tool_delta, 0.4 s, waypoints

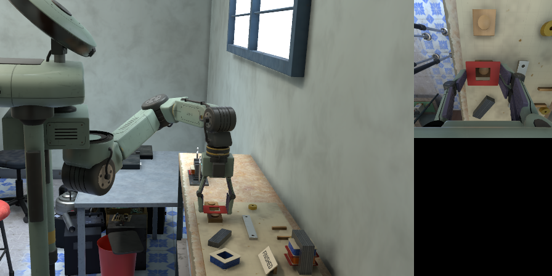R 46 480 1214, 0 100 0, 100 0 9, 65. Base. Camera 531, 1 23 97, 100 -5 0

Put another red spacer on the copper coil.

R545498442500500500497 B500500500
